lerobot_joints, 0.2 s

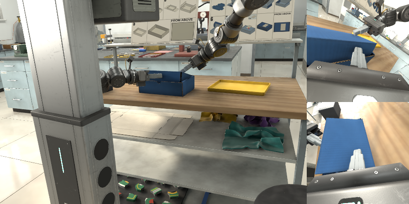R joints 77 25 -123 75 -2 29 -117, 561 -54 99, -3 82 -57, 100 4 0, 0. L joints 29 25 -107 102 62 -17 -140, 435 12 94, 81 -57 -10, -54 -81 22, 0. Torso joints 836. Base. Camera -595 -582 331, 81 50 -29, 51 -86 -5
{"right_j1.pos": 76.6, "right_j2.pos": 25.0, "right_j3.pos": -123.4, "right_j4.pos": 75.2, "right_j5.pos": -2.5, "right_j6.pos": 29.4, "right_j7.pos": -117.5, "right_grip.pos": 0, "left_j1.pos": 28.6, "left_j2.pos": 25.1, "left_j3.pos": -106.8, "left_j4.pos": 101.8, "left_j5.pos": 61.9, "left_j6.pos": -16.9, "left_j7.pos": -140.2, "left_grip.pos": 0, "t1.pos": 836.4, "forward.pos": 0.0, "left.pos": 0.0, "turn_left.pos": 0.0}

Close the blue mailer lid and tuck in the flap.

{"right_j1.pos": 75.5, "right_j2.pos": 24.5, "right_j3.pos": -123.5, "right_j4.pos": 73.9, "right_j5.pos": -2.2, "right_j6.pos": 29.8, "right_j7.pos": -117.8, "right_grip.pos": 0, "left_j1.pos": 28.5, "left_j2.pos": 24.9, "left_j3.pos": -106.7, "left_j4.pos": 100.6, "left_j5.pos": 61.5, "left_j6.pos": -16.4, "left_j7.pos": -139.5, "left_grip.pos": 0, "t1.pos": 836.3, "forward.pos": 0.0, "left.pos": 0.0, "turn_left.pos": 0.0}
